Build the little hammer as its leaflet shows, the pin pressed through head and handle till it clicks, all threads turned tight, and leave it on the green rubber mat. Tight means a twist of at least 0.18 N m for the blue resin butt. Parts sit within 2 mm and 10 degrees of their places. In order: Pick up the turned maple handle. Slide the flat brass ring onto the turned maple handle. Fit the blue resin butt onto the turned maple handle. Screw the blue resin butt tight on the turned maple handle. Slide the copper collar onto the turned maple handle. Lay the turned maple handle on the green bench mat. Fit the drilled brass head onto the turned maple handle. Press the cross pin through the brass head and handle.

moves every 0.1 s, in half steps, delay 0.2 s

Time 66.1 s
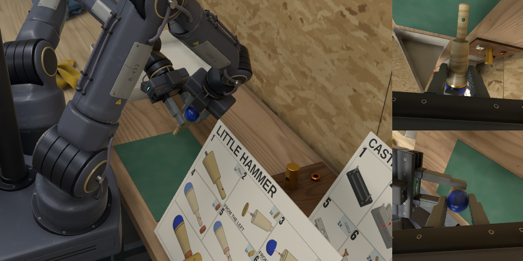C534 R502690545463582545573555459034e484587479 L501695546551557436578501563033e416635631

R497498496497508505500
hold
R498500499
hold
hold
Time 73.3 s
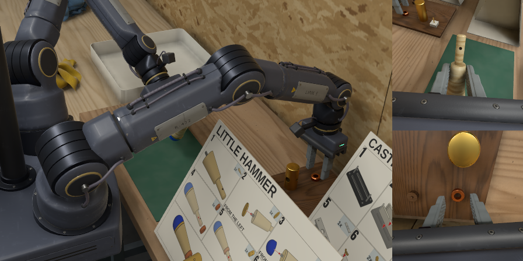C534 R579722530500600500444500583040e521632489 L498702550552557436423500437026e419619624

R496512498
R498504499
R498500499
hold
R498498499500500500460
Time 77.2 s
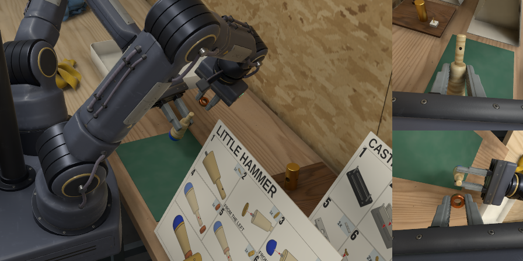C534 R508679542466583543429447546023e496592455 L498702550552557436422500437026e419619624

R498498499
hold
hold
R494508499
R488518501
R482530504
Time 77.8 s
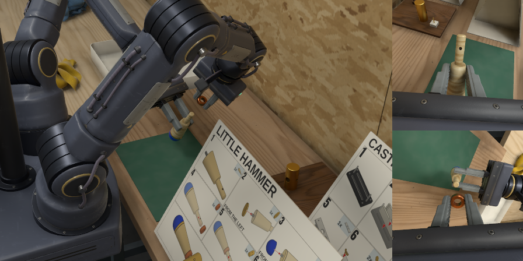C534 R507678542465583544430446546023e496592455 L498702550552557436423500437026e419619624

R477538509
R478536511
R484528510
R489520508
R493514505
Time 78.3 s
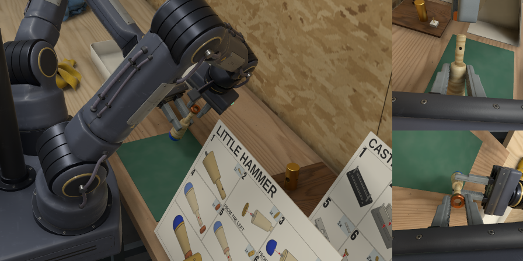C534 R503687544465583544430446546023e499594458 L498702550552557436423500437026e419619624

R495508502
R497504501
R497500501
hold
hold
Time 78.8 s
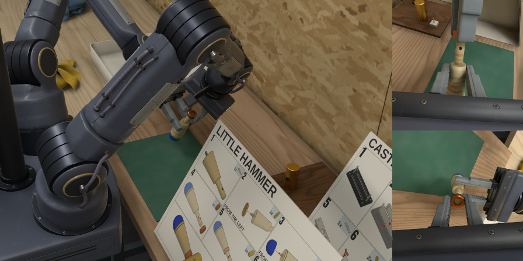C534 R502690545465583544430446546023e501595460 L498702550552557436423500437026e419619624

hold
R496504500
R494510503
R491518509
R487524511
R486528513
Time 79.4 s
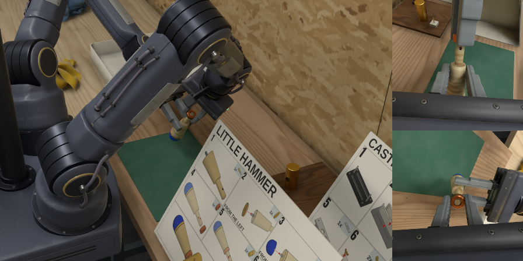C534 R501692546465583544430446546023e502596461 L498702550552557436423500437026e419619624

R489524512
R492516507
R494508503500500500513
hold
hold
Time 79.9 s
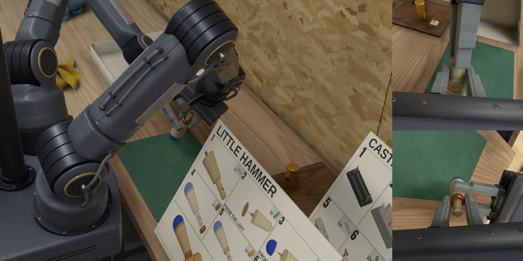C534 R498698550465583544430446546023e504599466 L498702550552557436423500437026e419619624

hold
hold
L499498497
hold
hold
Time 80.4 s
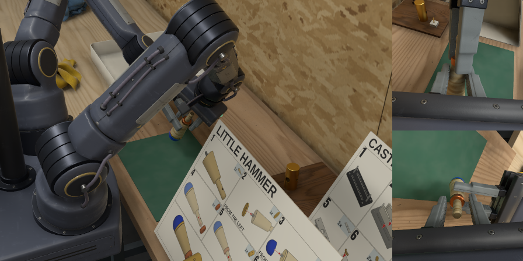C534 R498698550465583544430446546036e504599466 L498702550552557436423500437026e419619624

hold
R504490493
R509478487
R517460477
R526450471499496497515
R543456470497486494500
R559474474494472490500 L498498499
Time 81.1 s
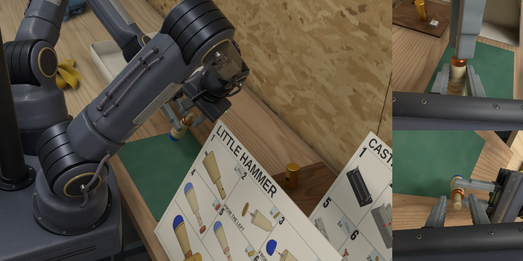C534 R502691546465583543429446545036e501596461 L498702550552557436422500437026e419619624

R580498481492456485500 L498498508503508499500
R594516484489444478500 L497498519506520497500
R604526487489438474500 L496496534513536493500
R608528489488434471500 L493494548515550492500
R608530484488432471500 L489494560518560491500
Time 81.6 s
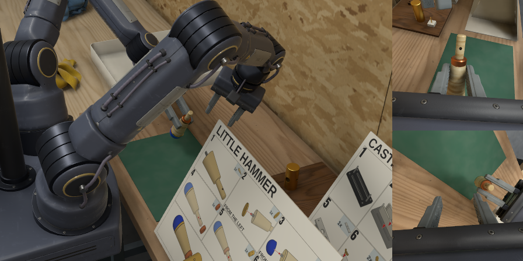C534 R524690541465591522409462515051e508602467 L498702553544559432415505448026e420615622

R604532478490434472500 L487496563521564491500
R596538464495434470500 L489496564521564491500
R589542452500434470500 L490494567521564491500
R582546443504436471500 L490496567521566491500e535520502
R572544441505440473500 L492496568521566491500
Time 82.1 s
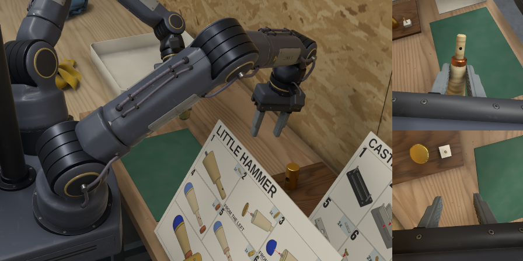C534 R550700533484599499409485460051e515613475 L495701571510569428402517503026e427613618

R552534453506454480500 L493496569521566491500
R532522469505470487500 L498494569519564490500
R515510485502486492500 L508496567519564490500
L517496567521566491500
L522494566522566489500
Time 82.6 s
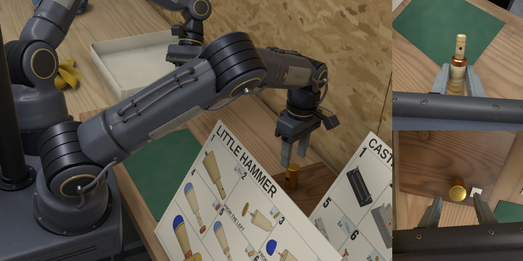C534 R563708523500600500428500430051e517615468 L495700589479581446422520560026e437618617

L526494566522566489500
L529494565519564490500
L531494566519566490500
L530494563519562490500e532512485
L530494559519558490500e524510488
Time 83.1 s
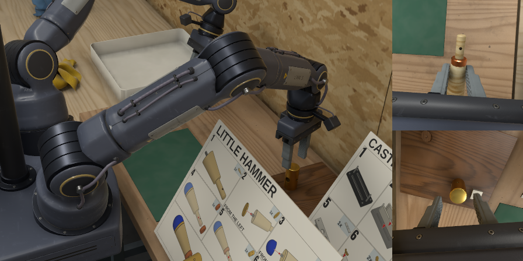C534 R563708523500600500428500430051e517615468 L502699607464591479471511595026e449621612

L522496543515546492500
L516496529510532494500
L509496514505516496500
hold
hold
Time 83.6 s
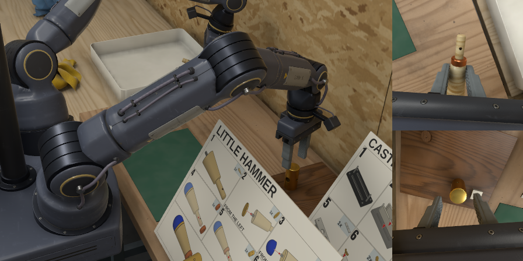C534 R563708523500600500428500430051e517615468 L508698618466594501506501600026e452622610

hold
R499506497
R497514496
R497524496
R496530498
R496526498
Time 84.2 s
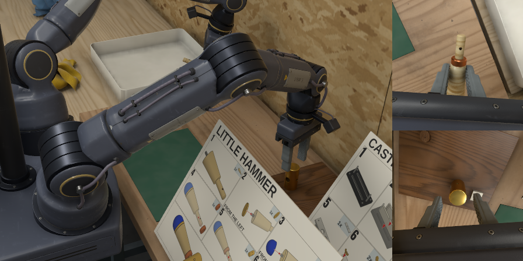C534 R563711522500600500428500430051e518616468 L508698618466594502506500600026e452622610

R498518499
hold
hold
R498498499500500500460
R498498499500500500460
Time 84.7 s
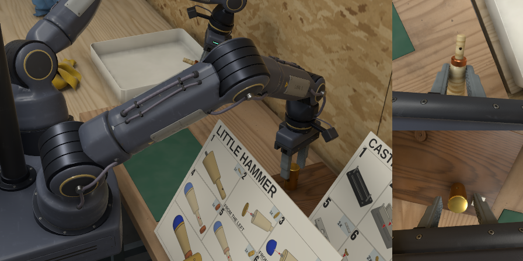C534 R563715522500600500428500430051e519618469 L508698618466594502506501600026e452622610

R498498499500500500460
hold
hold
R496498498501500498460
hold
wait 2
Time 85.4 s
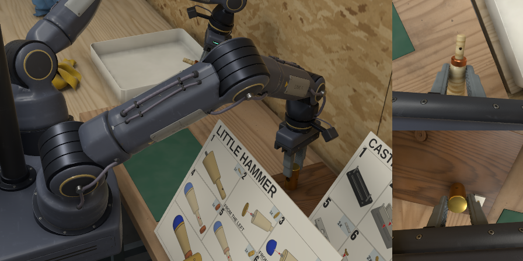C534 R563715522500600500428500430031e519618469 L508698618466594502506501600026e452622610

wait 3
R499492497
R498480499500502500500
R500458500500514500500
R495442502500528500500
R486438506500550500500
R468446515500568500500e476466508
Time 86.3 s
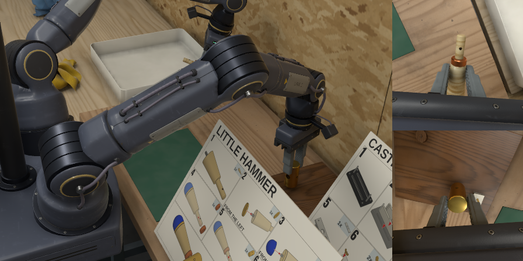C534 R563710522500600500424500435031e517614468 L508698618466594502506501600026e452622610

R449464525500580500500
R432482534500584500500
R423492539500586500500
R423494539500584500500
R421496540500586500500
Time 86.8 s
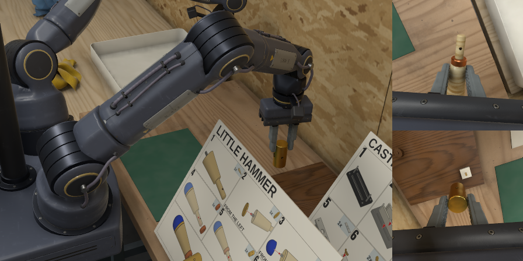C534 R551701529500600500400500496031e508604474 L508698618466594502506501600026e452622610

R421496538500584500500
R421496540500584500500
R421496540500586500500
R421496540500586500500
R421498538500584500500
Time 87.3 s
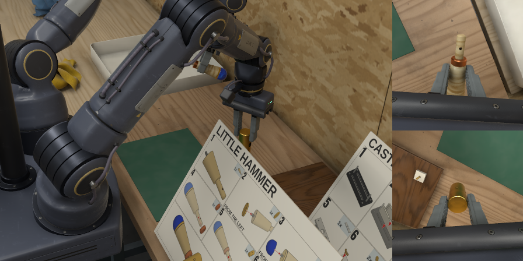C534 R530701540500600500427501568031e497597485 L508698618466594502506501600026e452622610

R421498538500584500500
R421496540500586500500
R420494541500588500500
R421496540500586500500
R421498540502586501500
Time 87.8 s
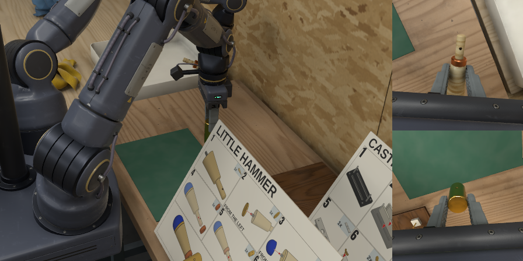C534 R510701551500600499495501600031e482593497 L508698618466594502506501600026e452622610

R421496538502584501500
R422496536500584500500
R424500537500586500500
R437514530501584498500
R452528522501582498500
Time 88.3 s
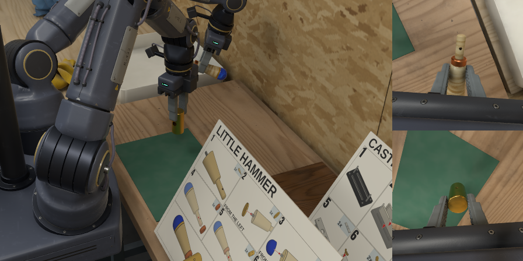C534 R489701562499600500568501574031e465592507 L508698618466594502506501600026e452622610

R471546512500574500500 L499498497
R488556505500558500500
R496550498500536500500
R497536496500518500500
R499518497
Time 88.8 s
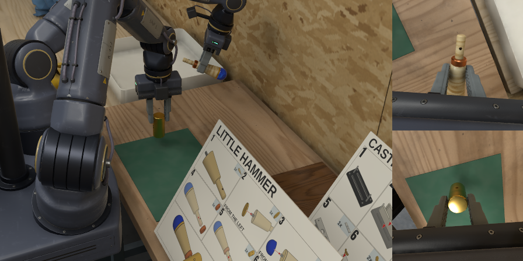C534 R480712567499600500598501518031e455599518 L508698618466594502506501600026e452622610

R499510497
hold
R499500497500500500523
hold
hold
hold
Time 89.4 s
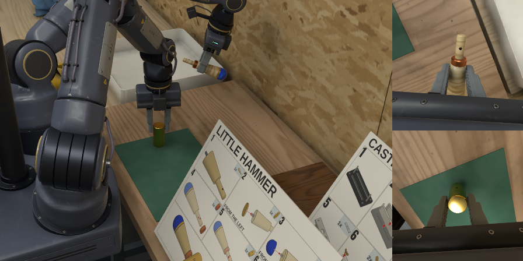C534 R480717567500600500599500514031e456601519 L508698618466594502506501600026e452622610

hold
hold
hold
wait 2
R499494497489504499496
R499490497474508498500
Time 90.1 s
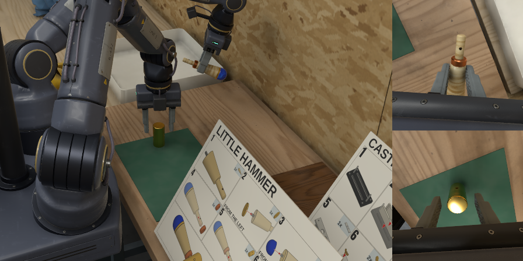C534 R480717567499600500599501514054e456601520 L508698618466594502506501600026e452622610

R498486499455512495500
R499482502443516493500
R499484502448514495500
R498488499461510497500
R500494496480506499500
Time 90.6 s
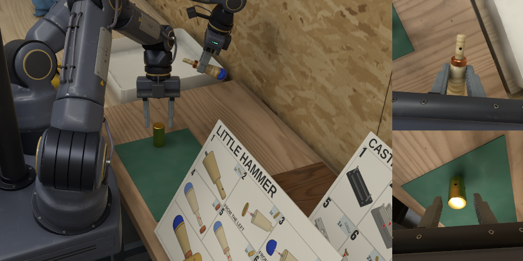C534 R480713568501593463600501503050e451615531 L508698618466594502506501600026e452622610

R499498497494502499500
hold
hold
hold
hold
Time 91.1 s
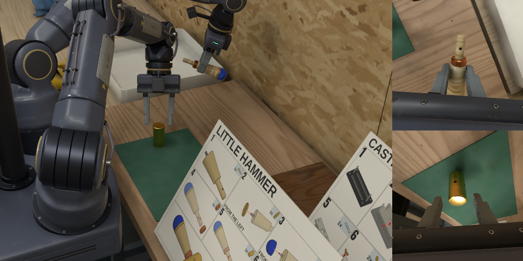C534 R480713568500589454600500500050e451620534 L508698618466594502506501600026e452622610

hold
R500500496
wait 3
R499502497500498500500
R498506495500494500500
R498510490500494500500
R497512489500494500500
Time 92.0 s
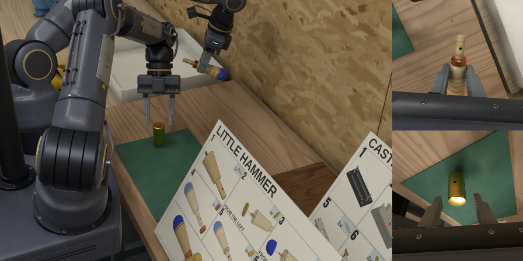C534 R480713568501589454600500501050e451620534 L508698618466594502506501600026e452622610

R498510490
R499506493
hold
hold
R499500497500500500460
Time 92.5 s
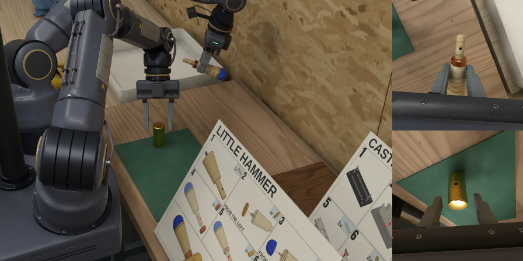C534 R480716566502589454600500505050e451620534 L508698618466594502506501600026e452622610

R499500497500500500460
R499498497500500500460
hold
R499498497501500498460
R499498497501500498468
hold
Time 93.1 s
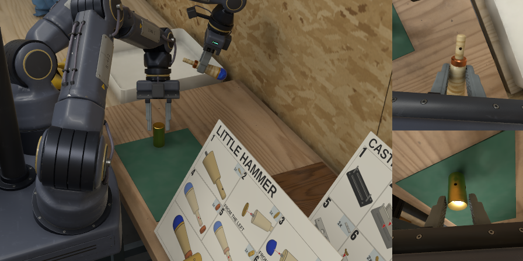C534 R480716566502589454600500505032e450620534 L508698618466594502506501600026e452622610

hold
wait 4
R499496497509500500500
R500492496518500500500
R498490495532506499500e506442463
R497490494541516499500 L498498495
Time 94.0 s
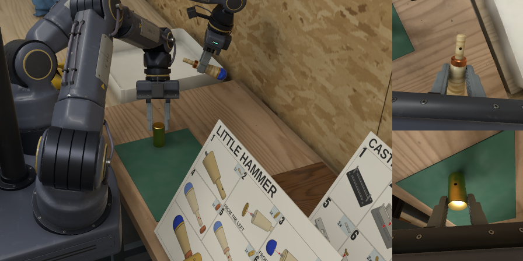C534 R480716566502591458600500505031e450616532 L508698618466594502506501600026e452622610

R496492491547528497500 L498504483502500496500
R494494490547536496500e479442453 L497512467502500492500
R493494492548540494500e462456460 L498524443501500485500
R494498495550540490500e457466466 L498534422499500479500
R496504495548536487500e471474469 L497540410500500475500
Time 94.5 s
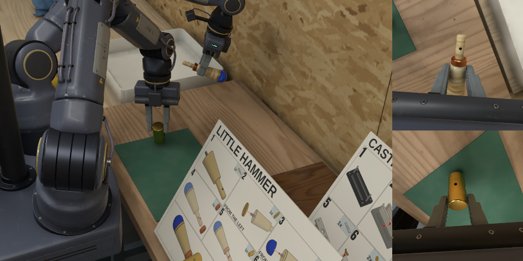C534 R479715565501600496598499482031e447600519 L508700614470595502506499600026e450619610

R497508494549530485500 L496542405500500475500
R497508494545518483500 L498536413500500478500
R500510491539508482500 L499530425499500479500
R502512492536500483500e661510478 L498530431499500481500
R503510495540490485500e686538480 L497532428500500482500e509496491
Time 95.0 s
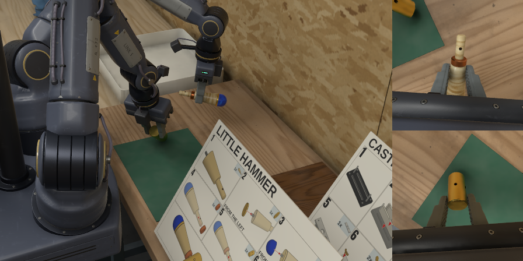C534 R478717564515593533591500458031e448594513 L507710593488599503506498600026e447615609

R505512498541480486500e667564491 L497534424501500480500e516498486
R502514501545470487500e639584498 L490532429500500482500
R501516503545464487500 L484530440500500487500
R499516502543466491500 L479528453499500493500
R500516500539470495500 L476524465
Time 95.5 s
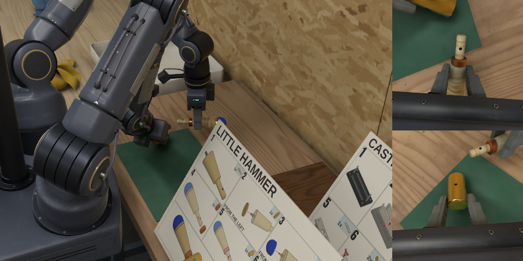C534 R480722563520569569596500472031e494610508 L505720573507600503506497600026e451613605

R498514499530476498500 L479516475
R499510497522484498500 L485510485
R498506499 L491504491
R498502499503498499500
hold
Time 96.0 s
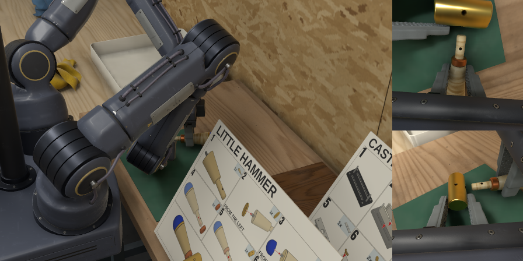C534 R480725563506547588600501493031e510627505 L501725566508600503506497600026e453613602

L498498499
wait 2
L496498498498500499500
L494500499496500500500
L489500499496500500500
L488500498496500500500
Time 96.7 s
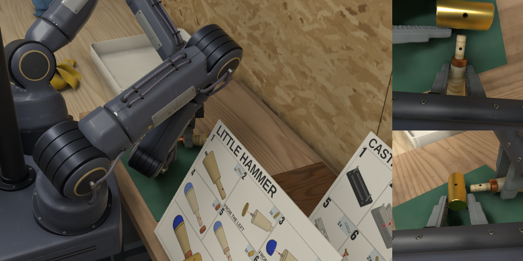C534 R480725563506546589600500493031e511628505 L500725566508600502506498600026e453613603

L487498500497500501500
L488498501
L491498500
L492498498
hold
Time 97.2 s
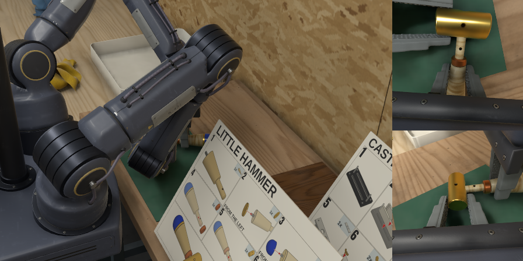C534 R480725563506546589600500493031e511628505 L498726566508600499506501600026e451613604

L496498498
hold
hold
L494498499
L489498499
L482498500
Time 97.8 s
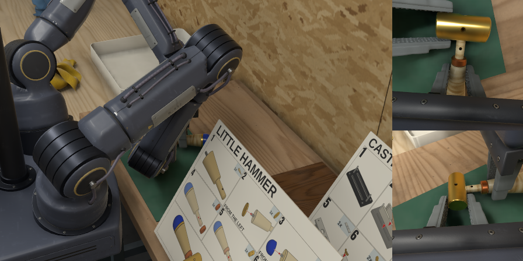C534 R480725563506546589600500493031e511628505 L497726566508600499506501600026e451613604

L475498500
L473500499
L475500500
L478500500
L489498499
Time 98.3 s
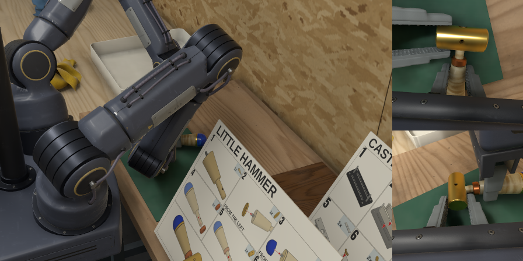C534 R479725563505546589600500494031e511628505 L492726566508600499506501600026e448611604

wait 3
R499498497500500500500
hold
R499500497499500502511 L498500499502500501522
hold
L496498498500500500500
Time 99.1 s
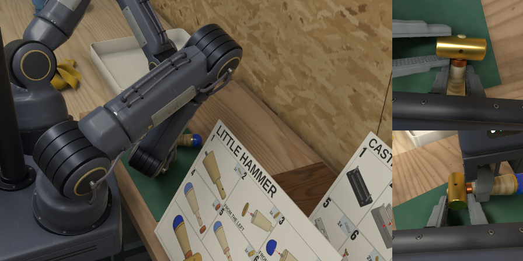C534 R480725563505546588600501494031e511628505 L490726566508600499506501600026e448610604

R498498499500500500500
hold
hold
hold
hold
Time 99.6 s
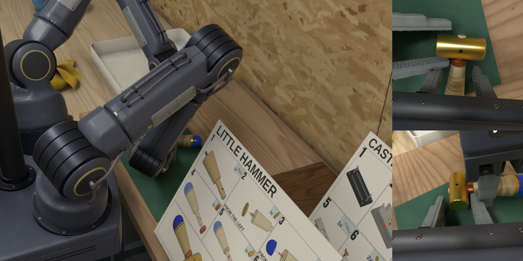C534 R479725563504547588600501494042e511628504 L490726566508600499505500600048e448610604

R502496496e498492499 L496488498
R503490495e495486497 L496474498500502500532
R501486489498500499500 L495458502498506499500
R501482485496502500500 L495450506496514498500
R502478483493504501500 L493456514494530495500e442490528
R504478484487508502500e492458473 L489468521489546492500
R507478486478518504500e478442473 L487480529486558488500
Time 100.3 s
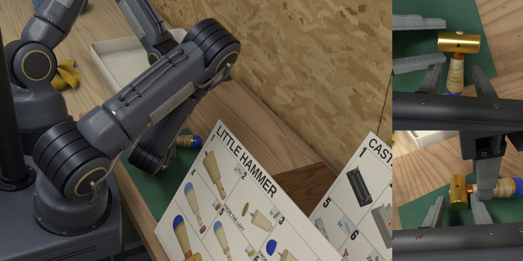C534 R479722561505548588600501494041e508622503 L490718567509600497512502599065e439606607

R505476482467526507500e446418483 L490486533483566484500
R501478480460532508500e407398496 L487490534483568484500
R502480479452534509500e379392498 L486490536485568485500
R500482482451528512500e370402493 L488492532485562485500
R498484483453520516500 L489492526487556486500
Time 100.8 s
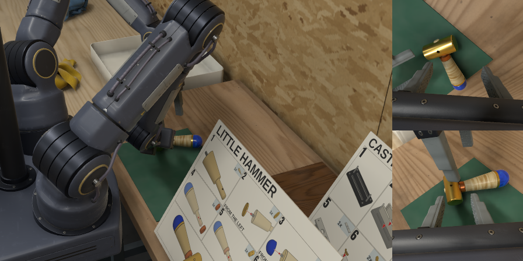C534 R481716556518570569596502473042e491600499 L487713576514596477563510577080e420614621

R497486485458514516500 L490492524489552487500
R494488490466506514500 L490492519491542491500
R494486495471502512500e331496542 L492494516493536492500
R497486494472502510500e346518548 L493494514493534492500
R497484494467496512500e381534546 L490494519491542491500
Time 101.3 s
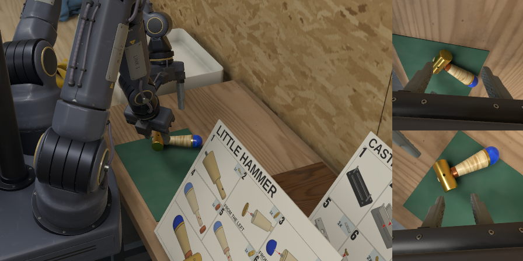C534 R480713553514592536591502460042e453588504 L484711583509592461591508540080e411626629

R496486487456490515500e426542547 L487492525488552489500
R498486483456488515500 L487492525488548489500
R498490486468490510500 L491494518493534492500
R498494490483494507500 L494496508496520495500
hold
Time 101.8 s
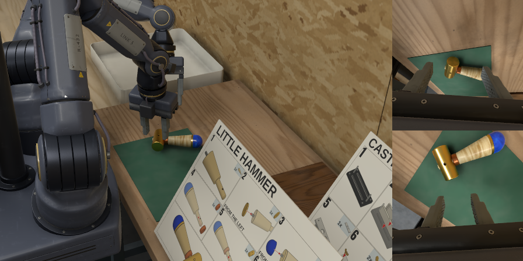C534 R479709551501600504594501465042e435596514 L482710590500587451600501501080e409636633

L498498499500502500500
R497500496500500500500
hold
hold
R513498496500488500482
R533498493500472500500
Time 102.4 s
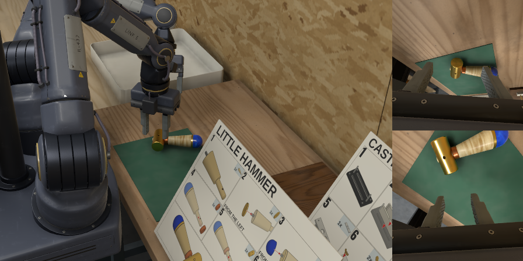C534 R479709551499600499594501467042e435597515 L481710590498586450600500495080e409637633

R558498488500452500500
R579498483500434500500
R589496481502422501500
R597496479502416501500
R599496480503414499500
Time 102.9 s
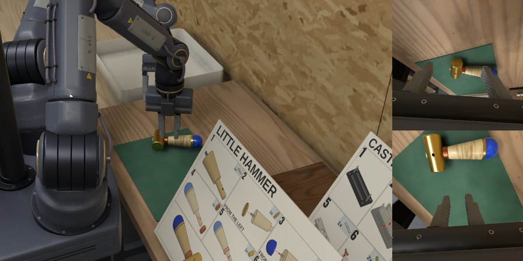C534 R493709548499600499600501505024e452595513 L481710590498586450600500495080e409637633

R599496480501414498500
R595500473501416498500
R590506466500416500500
R585510454502416501500
R582514446502414501500
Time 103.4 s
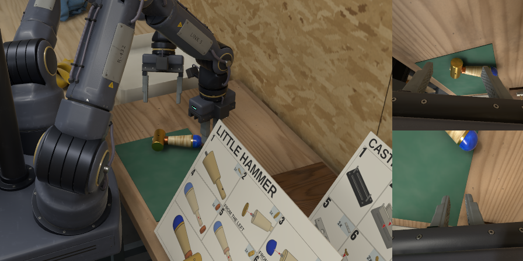C534 R516708543500600499572501569024e472595508 L481710590498586450600500495080e409637633

R578518442500416500500
R580520442500416500500
R574520444502420501500
R568518448502426501500
R554512458501442498500
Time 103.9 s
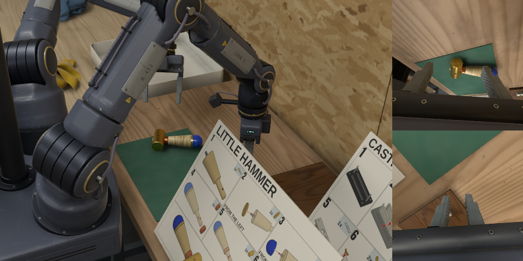C534 R538713529500600499503501600024e493600496 L481710590498586450600500495080e409637633

R535508473501462498500
R515502488500480500500
hold
hold
hold
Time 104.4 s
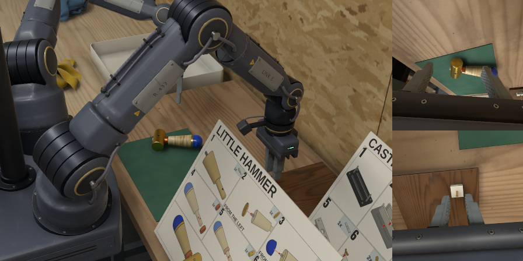C534 R551716520499600500458500591024e504604487 L481710590498586450600500495080e408637633

R499500497
hold
R499502497
R499506497
R499512497
R499520497
